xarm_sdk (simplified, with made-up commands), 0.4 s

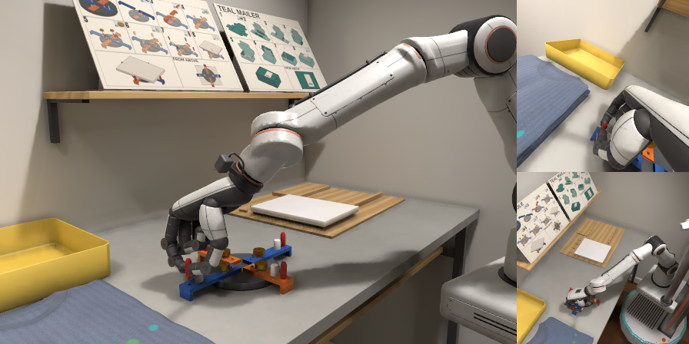R 382 665 41, -9 23 -97, 94 34 0, 0, tips 25 52 154, 26 79 156, 9 65 89, -14 61 79, -32 60 71. Base. Camera -278 972 358, 81 -56 -18, -57 -82 0
arm.set_servo_cartesian([381.8, 665.1, 41.5, -179.7, -14.5, 109.8])
arm.set_gripper_position(0)
arm.move_thumb(25.3, 52.3, 154.2)
arm.move_index(25.9, 79.3, 156.3)
arm.move_middle(9.1, 64.6, 88.8)
arm.move_ring(-14.3, 61.1, 78.9)
arm.move_little(-31.8, 59.6, 71.5)
base.move(0.0, 0.0, 0.0)

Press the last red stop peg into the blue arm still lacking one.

arm.set_servo_cartesian([380.5, 664.7, 37.1, -179.7, -14.5, 109.8])
arm.move_thumb(28.3, 71.8, 144.2)
arm.move_index(29.9, 61.3, 145.3)
arm.move_middle(9.1, 64.8, 88.3)
arm.move_ring(-14.5, 61.8, 78.2)
arm.move_little(-31.2, 59.6, 71.6)
